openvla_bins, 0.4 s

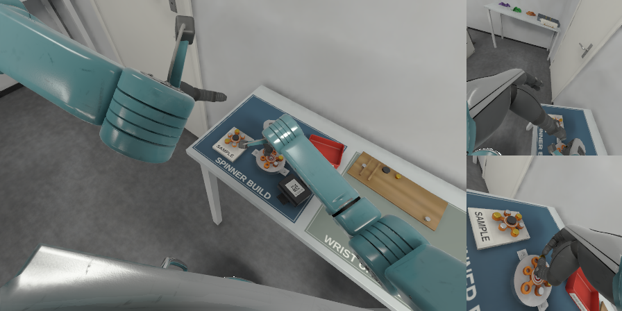R 106 -26 718, 0 55 83, 13 -82 55, 2, tips 18 33 107, 18 57 109, 7 44 67. L -75 -110 421, 48 -22 85, 87 17 -46, 96, tips 15 12 123, 21 -106 124, 4 -106 125. Base. Camera 626, 0 -55 -83

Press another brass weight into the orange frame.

128 130 129 128 128 128 0 128 128 128 128 128 128 128 128 128 128 128 128 128 128 128 255 128 128 128 128 128 128 128 128 128 128 128 128
